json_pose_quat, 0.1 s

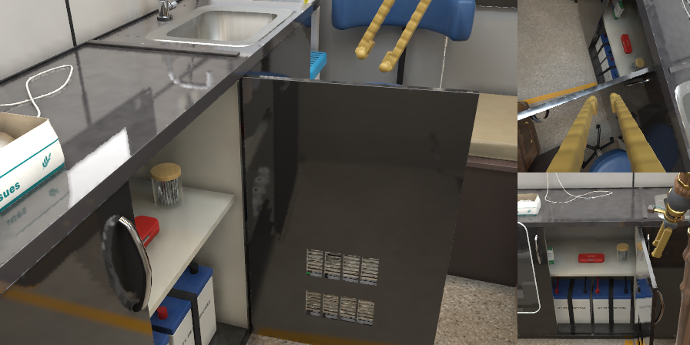R 735 137 371, 41 16 -90, 91 -14 39, 34. Camera 584 1310 730, 30 -82 -48, -94 -33 -2
{"arm": {"position": [0.735, 0.137, 0.371], "rotation": [0.078, 0.725, 0.651, 0.211], "gripper": 0.034}}

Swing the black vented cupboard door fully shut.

{"arm": {"position": [0.699, 0.120, 0.332], "rotation": [0.038, 0.740, 0.651, 0.165]}}
